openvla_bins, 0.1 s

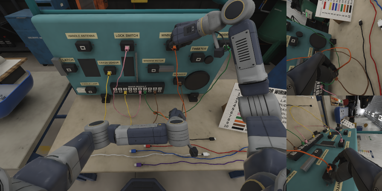R 151 -227 534, -1 -6 100, -100 6 -1, 11, tips 15 28 124, 15 66 126, 6 43 74, -10 40 66, -21 39 59. L 139 139 599, -31 32 90, -76 49 -43, 0, tips 15 -41 124, 17 -50 125, 7 -45 63, -10 -43 56, -22 -42 51. Base. Head 0 48. Camera 710, 0 -67 -75

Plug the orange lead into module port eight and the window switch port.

128 128 128 128 128 128 30 128 128 128 128 128 128 128 128 128 128 128 128 128 128 128 126 121 126 130 128 131 0 128 128 128 128 128 128 128 128 128 128 128 128 128 128 128 128 128 128 128 128
